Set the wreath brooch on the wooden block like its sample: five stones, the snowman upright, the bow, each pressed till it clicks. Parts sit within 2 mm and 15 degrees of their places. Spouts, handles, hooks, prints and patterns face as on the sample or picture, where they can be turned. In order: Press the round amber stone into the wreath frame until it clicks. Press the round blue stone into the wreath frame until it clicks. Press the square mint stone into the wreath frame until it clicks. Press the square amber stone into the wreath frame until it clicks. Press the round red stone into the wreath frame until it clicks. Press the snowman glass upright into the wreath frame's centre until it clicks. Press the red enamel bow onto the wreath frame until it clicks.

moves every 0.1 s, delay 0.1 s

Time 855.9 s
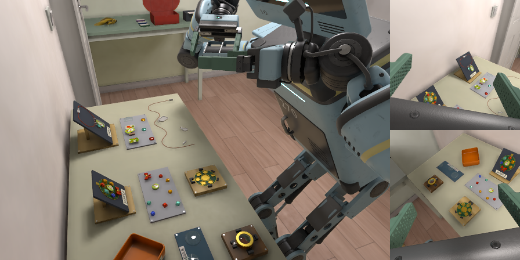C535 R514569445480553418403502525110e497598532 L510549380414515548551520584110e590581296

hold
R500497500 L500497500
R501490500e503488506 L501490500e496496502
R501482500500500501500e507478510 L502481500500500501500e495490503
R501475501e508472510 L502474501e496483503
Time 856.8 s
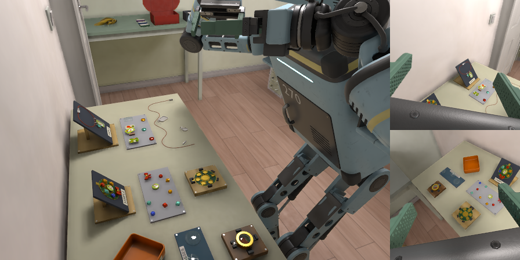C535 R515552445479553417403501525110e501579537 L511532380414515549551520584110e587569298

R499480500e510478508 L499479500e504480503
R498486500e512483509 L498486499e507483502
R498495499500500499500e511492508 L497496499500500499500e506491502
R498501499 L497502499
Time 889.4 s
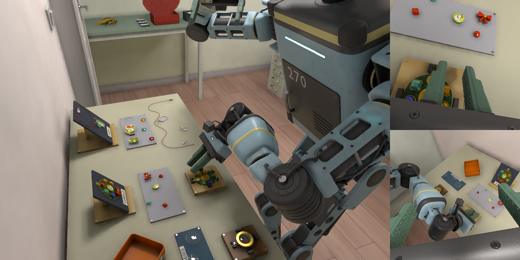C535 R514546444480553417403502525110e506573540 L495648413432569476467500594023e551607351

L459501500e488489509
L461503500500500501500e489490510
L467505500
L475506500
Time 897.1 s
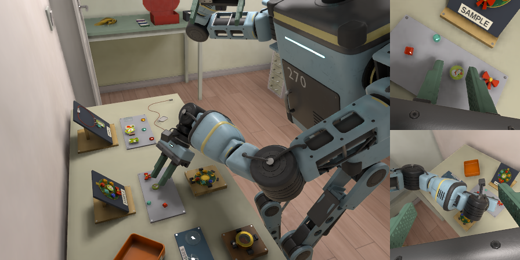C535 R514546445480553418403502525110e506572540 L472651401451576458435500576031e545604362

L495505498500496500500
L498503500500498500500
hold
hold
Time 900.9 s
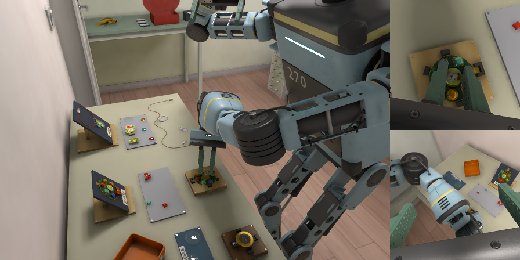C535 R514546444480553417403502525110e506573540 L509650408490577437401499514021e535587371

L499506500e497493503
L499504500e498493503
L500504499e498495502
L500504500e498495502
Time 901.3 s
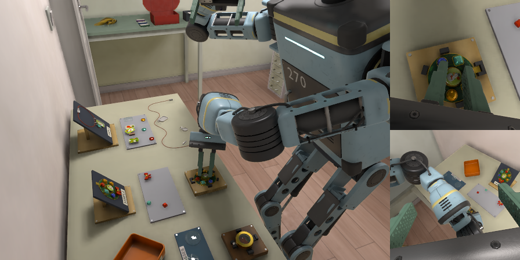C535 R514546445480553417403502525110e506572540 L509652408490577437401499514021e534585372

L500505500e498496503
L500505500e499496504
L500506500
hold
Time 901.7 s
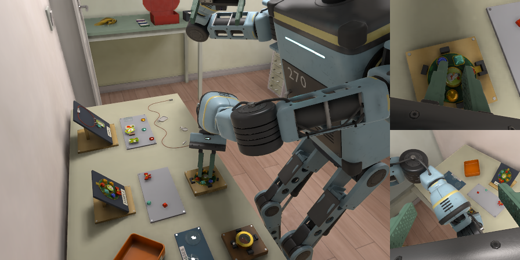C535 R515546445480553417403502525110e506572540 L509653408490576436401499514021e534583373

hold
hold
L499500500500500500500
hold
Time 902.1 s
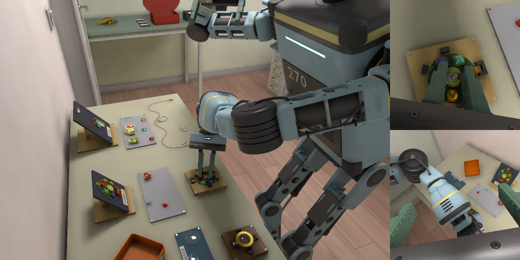C535 R514546444480553418403502525110e506573540 L509653408490576436401499514021e534583374

hold
hold
L500500500
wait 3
L500500500500500500510
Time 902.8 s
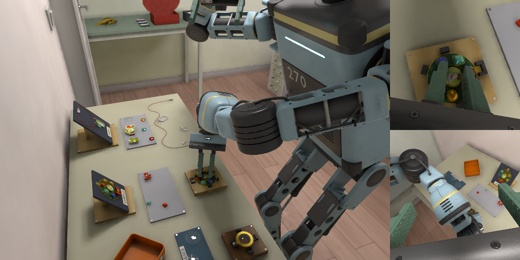C535 R514546444480553417403502525110e506572540 L509653408490576436401499514021e534583373

L500500500500500500503
hold
L500500500500500500496
Le498495500
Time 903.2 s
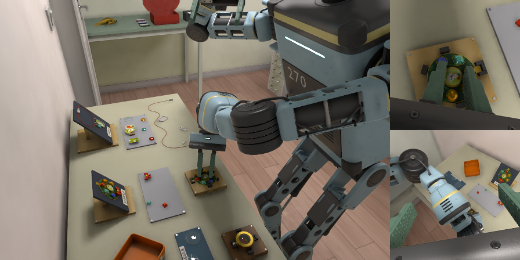C535 R514546444480553417403502525110e506573540 L509653408490576436401499514027e534583373

L500498500501500500500
L500494500501501500512e497488500
L498491500500504500500e496482501
L494492501500508500500e496482502
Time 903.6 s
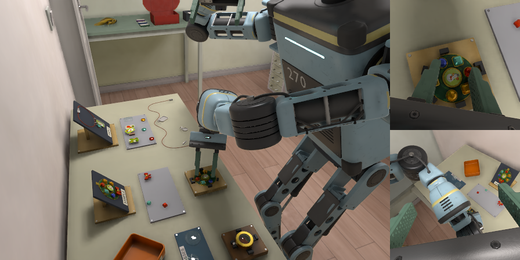C535 R514546444480553417403502525110e506572540 L509650408488577437401499517039e532577374

L489494501500512499500e498486500
L483494501500516500500
L477495501500518500500
L473497502500518500500
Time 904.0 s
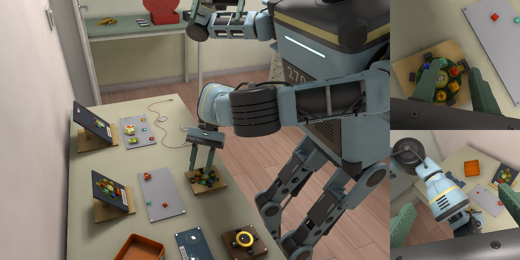C535 R514546444480553417403502525110e506573540 L500648408473577442409500541039e532572373

L469497503500518500500
L469499503500519500500
L469499502500519501500
L469500502500518501500
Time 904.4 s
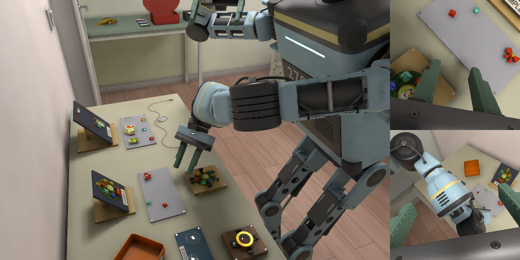C535 R514546445480553417403502525110e506572540 L488647409460577450422500562039e531569372

L469501503500518500500
L470501503500519500500e499493496
L470502503500519501500e500494495
L470503503501518501500e500498495
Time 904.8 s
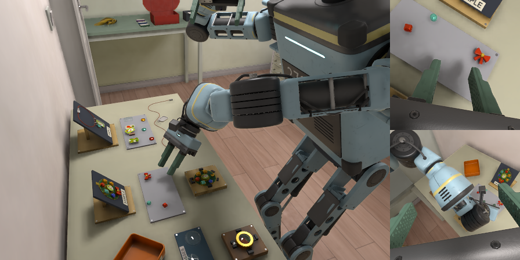C535 R514546445480553418403502525110e506573540 L475648410448576462442500581039e531566370

L472503503501518500500
L476505502500518500500
L481504502500517501500
L486506502500516500500
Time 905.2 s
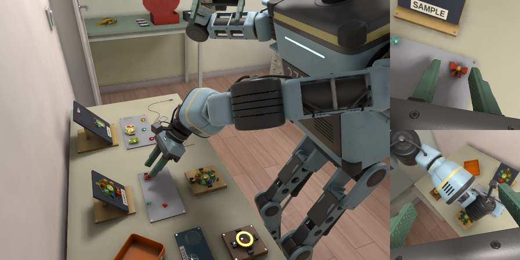C535 R514546444480553417403502525110e506573540 L465650412440576478465500594039e531567367

L491505501500512500500
L496504501500508500500
L499502501501505500500
hold
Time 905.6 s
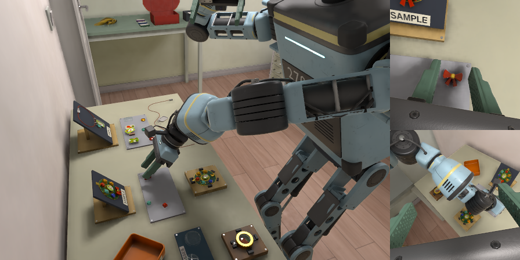C535 R514546445480553417403502525110e506573540 L462652412437577487479500598039e532567365

hold
hold
L499505500
L498509500
L499509500
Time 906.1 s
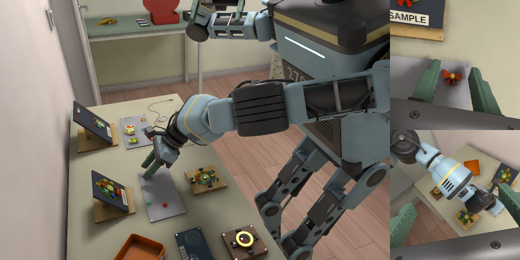C535 R514546445480553417403502525110e506573540 L462653412437577487478499598039e532569365

L499506500
hold
hold
L501500500500500500461
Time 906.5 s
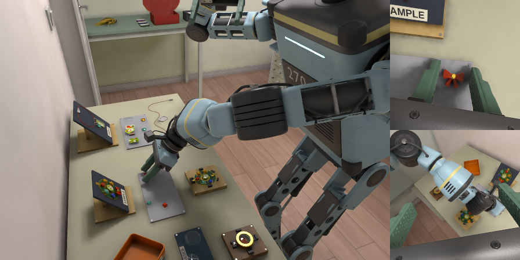C535 R514546444480553417403502525110e506573540 L461655412437577487478499598039e532570366

hold
hold
hold
hold
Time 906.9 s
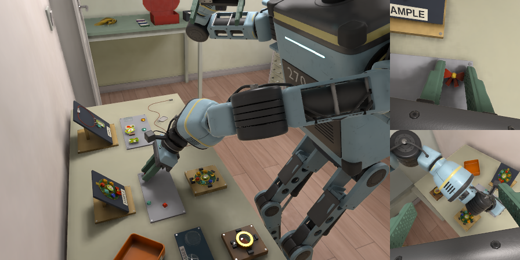C535 R514546444480553417403502525110e506573540 L462655412437577487478499598027e532570366

L500496500
L501492500
L505489500
L512490500500499500500
L521491499499498500500e500488494
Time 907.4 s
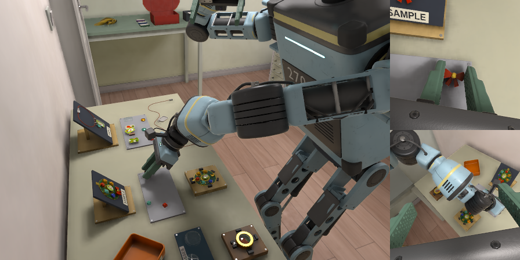C535 R514546444480553417403502525110e506573540 L463652412437577487478499598027e532567364

L529493499499498500500e501488492
L537493499500497500500e502490490
L543495499500497500500e502492489
L546496499500498500500e502494491
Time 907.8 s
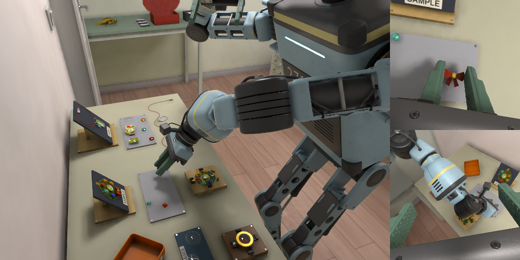C535 R514546445480553417403502525110e506573540 L477648412437576484475499597027e533562359

L547497499500498500500
L546497499500497500500
L546501500499497499500
L541502499499497499500
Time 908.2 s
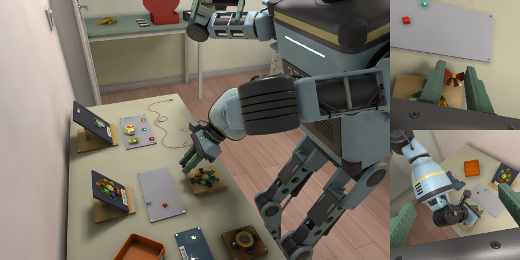C535 R514546444480553417403502525110e506573540 L497647412438576482472499596027e533562357

L534502499
L527503499500498500500
L520505500500498500500
L512505500500498500500
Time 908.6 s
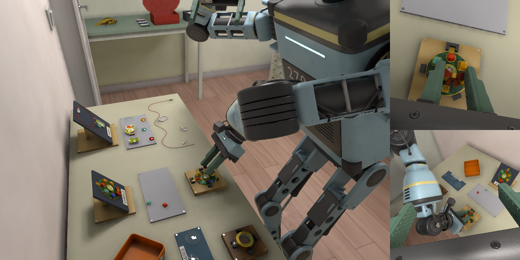C535 R514546444480553417403502525110e506573540 L511648411439576480469499595027e533565358

L506505500
L502503500
hold
hold
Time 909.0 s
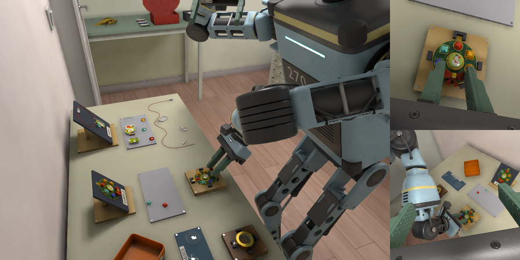C535 R514546444480553417403502525110e506572540 L514649411439576479467499594027e533567358

L500502500
L500504501500499500500
L500505501
L499504500
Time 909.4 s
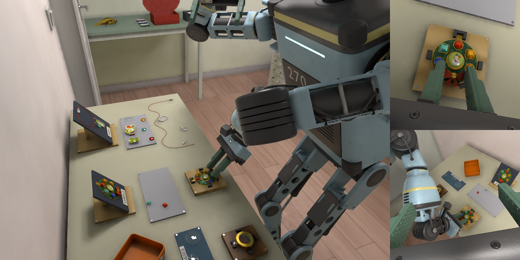C535 R514546444480553417403502525110e506572540 L514651412439576479466499594027e533568359

L499504500
L500505500
L500506500
L500506500
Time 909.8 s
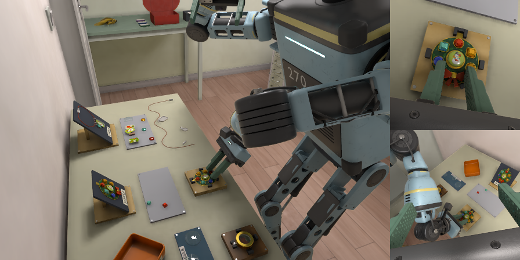C535 R514546444480553417403502525110e506572540 L514652412439576479466499594027e533569359

hold
L500506500
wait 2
L500503500
L500501500500500499510e499497501
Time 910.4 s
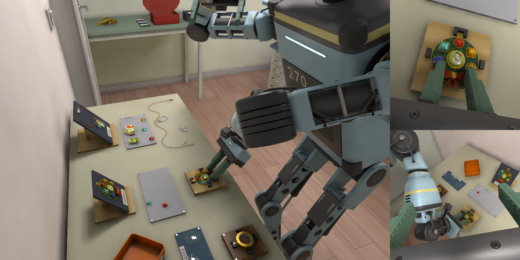C535 R514546444480553417403502525110e506573540 L514652411438576478466499594027e533569359

L500501500500500499505e499496501
hold
hold
L500499500
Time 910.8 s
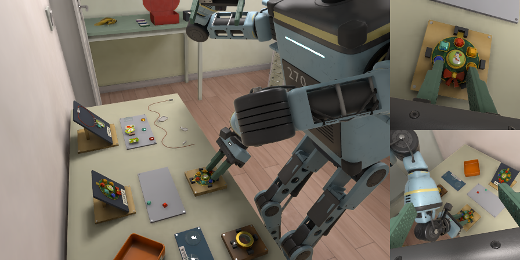C535 R514546445480553417403502525110e506572540 L514653411439576479466500594032e533568360

L500495500
L500491500500500500538
L500487500
L500482500
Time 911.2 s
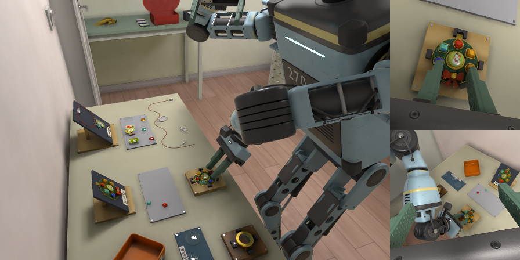C535 R514546444480553417403502525110e506572540 L514650411439576479466500594041e533566359

L500475500
L500471500
L500473499
L501478499
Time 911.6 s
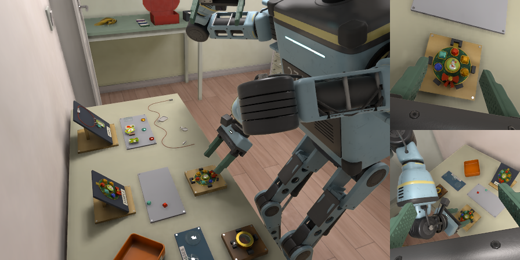C535 R514546444480553417403502525110e506572540 L514639411439576479466500594070e533558357

L500485500
L500492500
L500497500
hold
